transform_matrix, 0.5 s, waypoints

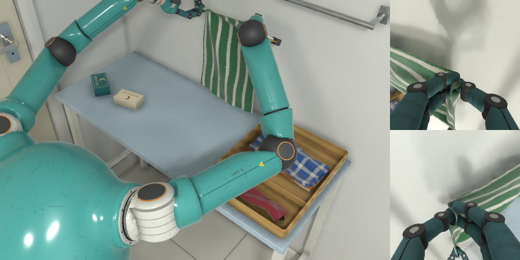R 737 -187 373, 86 29 -43, -47 10 -88, 0, tips 0 -6 146, 12 4 146, -12 3 147. L 782 23 376, 75 -49 -44, 45 -10 88, 0, tips 0 6 146, 12 -2 146, -12 -3 147. Base. Camera -309 -545 966, 65 34 -68, 47 -88 1
right matrix: 0.211 -0.469 0.857 0.737 -0.952 0.100 0.289 -0.187 -0.221 -0.877 -0.426 0.373; gripper: 0.000; thumb: 0.000 -0.006 0.146; index: 0.012 0.004 0.146; middle: -0.012 0.003 0.147
left matrix: 0.476 0.454 0.753 0.782 0.868 -0.102 -0.486 0.023 -0.144 0.885 -0.443 0.376; gripper: 0.000; thumb: 0.000 0.006 0.146; index: 0.012 -0.002 0.146; middle: -0.012 -0.003 0.147
base: 0.000 0.000 0.000

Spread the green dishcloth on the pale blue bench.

right matrix: 0.211 -0.469 0.858 0.737 -0.952 0.100 0.289 -0.187 -0.222 -0.877 -0.426 0.374; thumb: 0.000 0.012 0.136; index: 0.012 -0.008 0.140; middle: -0.012 -0.012 0.140
left matrix: 0.476 0.454 0.753 0.782 0.868 -0.102 -0.487 0.023 -0.144 0.885 -0.443 0.376; thumb: 0.000 -0.012 0.137; index: 0.012 0.008 0.140; middle: -0.012 0.012 0.140
